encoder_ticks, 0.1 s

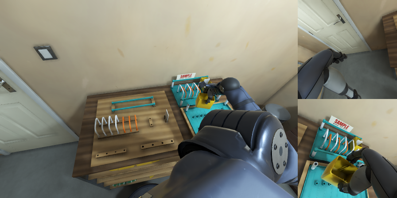R joints -43 34 56 115 37 -70 30, 247 -635 212, 0 0 -100, 61 -79 0, 52, tips 15 14 124, 23 81 125, 6 80 125, -10 38 62, -21 40 54. L joints 23 61 9 141 67 -107 42, 392 317 430, 0 0 -100, -100 0 0, 96, tips 15 12 123, 21 -106 124, 4 -106 125, -13 -107 122, -28 -104 102. Torso joints 850. Base. Head -41 49. Camera 109 -52 758, 50 -44 -75, -66 -75 0
1561,2434,2690,3353,2467,1251,2384,52,15,14,124,23,81,125,6,80,125,-10,38,62,-21,40,54,2315,2747,2147,3648,2811,829,2520,96,15,12,123,21,-106,124,4,-106,125,-13,-107,122,-28,-104,102,850,0,0,2048,1578,2602

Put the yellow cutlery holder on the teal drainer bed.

1596,2435,2710,3302,2378,1189,2508,37,15,22,124,24,76,125,6,76,125,-10,38,62,-21,40,55,2315,2747,2148,3649,2810,829,2520,96,15,12,123,21,-106,124,4,-106,125,-13,-107,122,-28,-104,102,850,0,0,2048,1578,2602
